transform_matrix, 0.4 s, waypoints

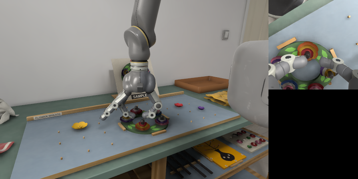R 498 16 74, 0 0 -100, 64 77 0, 23, tips 0 -24 158, 30 124 157, 0 22 160, -30 123 158. Base. Camera 79 352 327, 77 -58 -27, -60 -80 0
matrix: -0.766 0.643 0.001 0.498 0.643 0.766 0.001 0.016 0.000 0.001 -1.000 0.074; gripper: 0.023; thumb: 0.000 -0.024 0.158; index: 0.030 0.124 0.157; middle: 0.000 0.022 0.160; ring: -0.030 0.123 0.158
base: 0.000 0.000 0.000

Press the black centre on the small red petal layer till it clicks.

matrix: -0.765 0.644 0.000 0.503 0.644 0.765 0.001 0.022 0.001 0.001 -1.000 0.064; gripper: 0.024; thumb: 0.000 -0.025 0.158; ring: -0.030 0.125 0.156
